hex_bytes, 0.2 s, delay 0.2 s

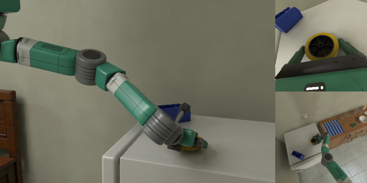R 169 346 877, 48 47 74, 84 0 -54, 110. Base. Camera 370, 0 20 98, 100 -1 0

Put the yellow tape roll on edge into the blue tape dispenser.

8017FB803800800800000800800800
